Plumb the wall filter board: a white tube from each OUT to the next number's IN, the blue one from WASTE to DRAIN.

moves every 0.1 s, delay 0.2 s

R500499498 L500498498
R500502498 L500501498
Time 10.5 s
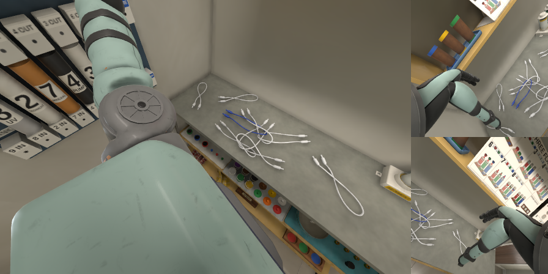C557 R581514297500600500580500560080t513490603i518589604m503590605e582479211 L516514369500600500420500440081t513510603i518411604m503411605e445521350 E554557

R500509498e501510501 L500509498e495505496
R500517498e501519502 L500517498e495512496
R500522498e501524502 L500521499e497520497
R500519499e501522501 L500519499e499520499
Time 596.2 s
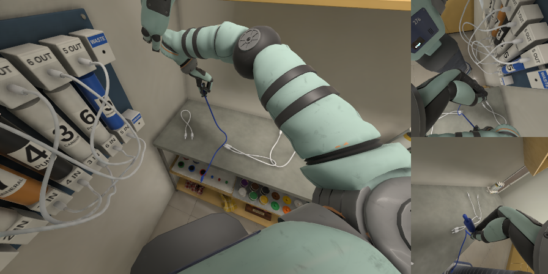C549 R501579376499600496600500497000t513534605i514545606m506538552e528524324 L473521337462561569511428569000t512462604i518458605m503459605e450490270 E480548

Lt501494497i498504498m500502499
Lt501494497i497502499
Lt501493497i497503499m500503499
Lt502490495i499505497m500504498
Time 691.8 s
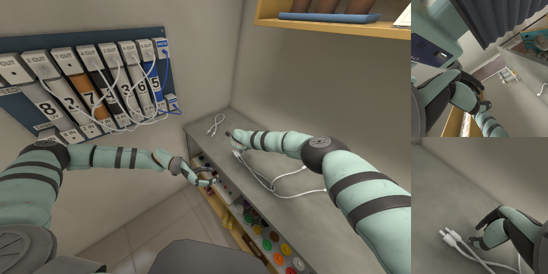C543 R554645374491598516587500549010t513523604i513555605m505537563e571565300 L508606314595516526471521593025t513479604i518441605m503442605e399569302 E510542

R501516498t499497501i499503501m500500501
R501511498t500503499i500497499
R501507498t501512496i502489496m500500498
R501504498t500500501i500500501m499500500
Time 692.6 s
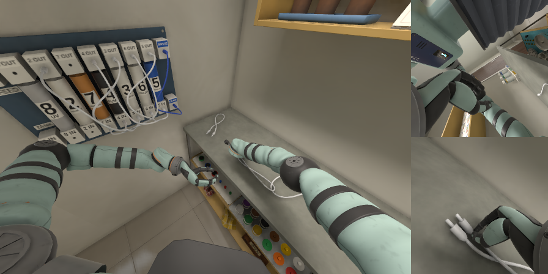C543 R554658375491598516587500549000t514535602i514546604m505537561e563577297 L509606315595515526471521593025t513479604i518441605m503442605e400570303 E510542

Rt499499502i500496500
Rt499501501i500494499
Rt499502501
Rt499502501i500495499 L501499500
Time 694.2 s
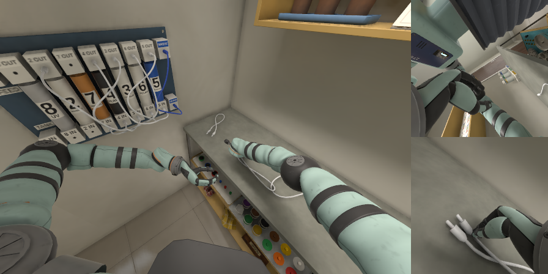C543 R554657375491598516587500549000t512538605i514543606m505537558e564577297 L509606315595516526471521593025t513479604i518441605m503442605e400570303 E510542

R500486498t504489500i499508500
R500487497t505484501i498515501
R501490498m500500503
R500494499m500500502
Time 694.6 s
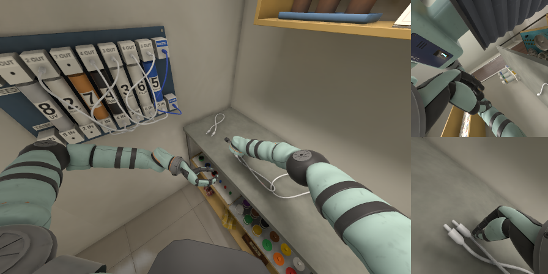C543 R554653375491598516587500549000t507538603i515542604m505537559e566572298 L508606314595516526471521593025t513479604i518441605m503442605e399569302 E510542

R501497499
R501497498m500500501
R501497498
hold
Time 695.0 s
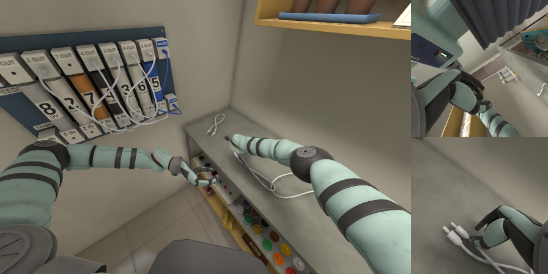C543 R554651375491598516587500549008t512525605i513554605m505537561e568570299 L508606314595516526471521593025t513479604i518441605m503442605e399569302 E510542

hold
R501505498500502500500t500501500i499499500
R501512497500504500500
R500512497500504500500
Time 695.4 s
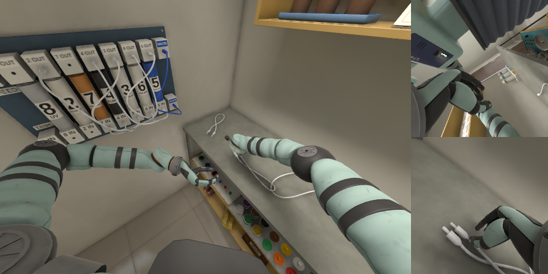C543 R554651375491598516588500548008t513524605i513554605m505537562e568570299 L508606314595516526471521593025t513479604i518441605m503442605e399569302 E510542

R500510498
R501509498501501500500
R501507498
hold
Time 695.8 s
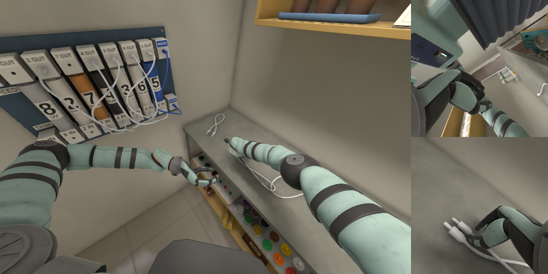C543 R554657374492598516590500544007t513525605i513554605m505537562e563576297 L508606314595516526471521593025t513479604i518441605m503442605e399569302 E510542

hold
hold
Rt499503500i500497500
Rt500505500i501495500
Rt500506500
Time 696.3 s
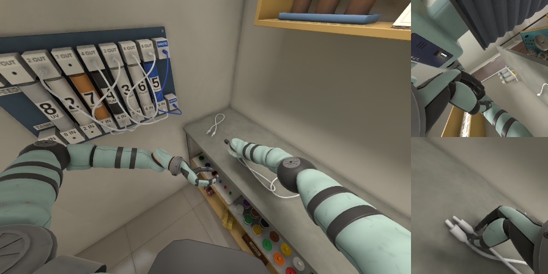C543 R554658375492598517590500544007t513525605i513554605m505537562e561578297 L508606315595516526471521593025t513479604i518441605m503442605e400570303 E510542

R501501498500500500500t500507499i501495500
Rt500508499i500495500
R502501499t500508499i500495500
Ri501495499
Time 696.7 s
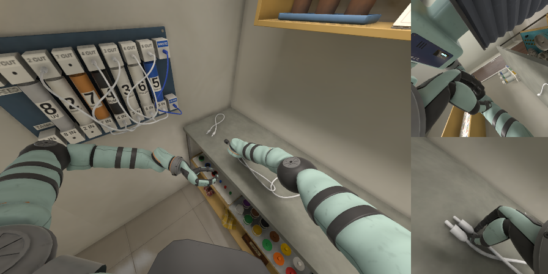C543 R554658375492598517590500544002t513527605i514549605m505537562e561578297 L509606315595516526471521593025t513479604i518441605m503442605e400570303 E510542

Rt500509499i501494499
Rt500510499
Ri501494498
Rt500511498i501495499
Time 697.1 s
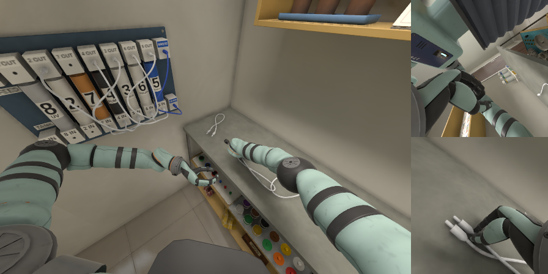C543 R554658375491598517590500544000t513529606i514546606m505537562e561578297 L509606315595516526471521593025t513479604i518441605m503442605e400570303 E510542

Rt501518494i502485495m500500499
Rt502529488i504475488m500500497
Rt504536484i507469483
Rm500500497
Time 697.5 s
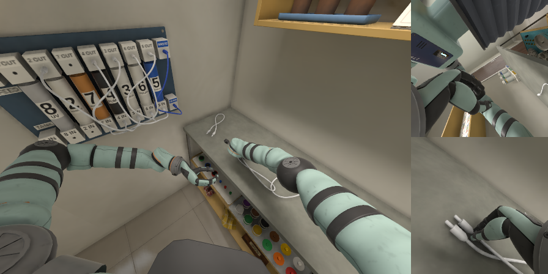C543 R554658375491598517590500544000t512531607i513546606m505537562e561578297 L509606315595516526471521593025t513479604i518441605m503442605e400570303 E510542

Rm500500497
hold
Rm500500497
hold
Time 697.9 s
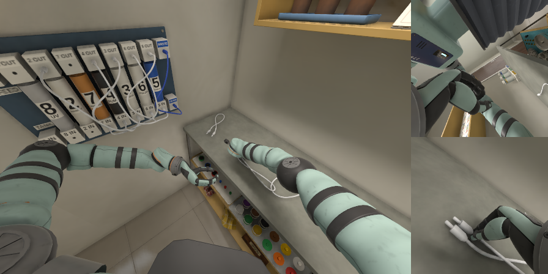C543 R554658375491598517590500544000t513531606i514545606m505537558e561578297 L509606315595516526471521593025t513479604i518441605m503442605e400570303 E510542

R502500498m500500498
R502497499m500500498
R501493499m500500498
R501489498t503533486i506472485
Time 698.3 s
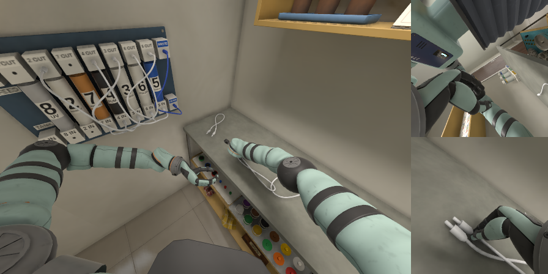C543 R554658375492598517590500544000t513531606i514545606m505537555e561578297 L509606315595516526471521593025t513479604i518441605m503442605e400569303 E510542

R501487497t502524491i504479491m500501498
R500486498t501521493i503482493
R501488498
R501492498
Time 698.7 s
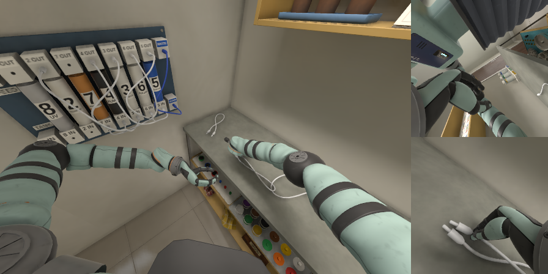C543 R554654374492598517590500544000t513531606i514546606m505538553e564574298 L508606314595516526471521593025t513479604i518441605m503442605e399569302 E510542

R501495499t501521493
R501497499
R501497498
hold
